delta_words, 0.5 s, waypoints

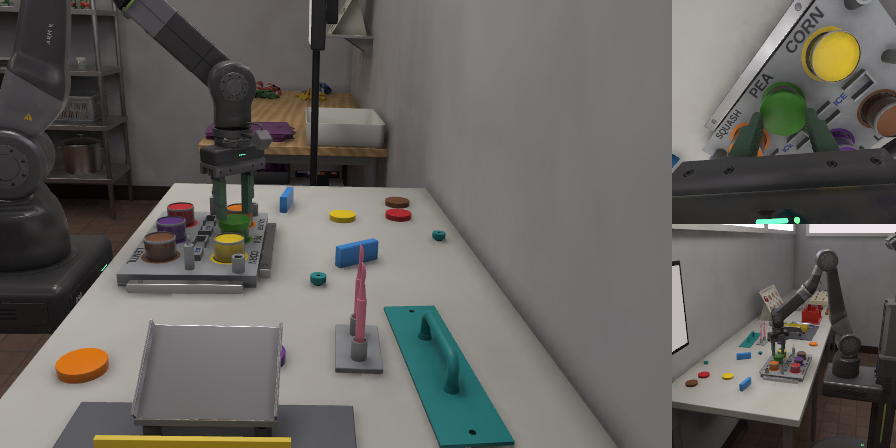R -174 326 987, 0 100 0, -66 0 -75, 48. Base. Camera 1268, 1 33 94, 100 -4 0

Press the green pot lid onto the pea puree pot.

R down 8 cw 1 close 14
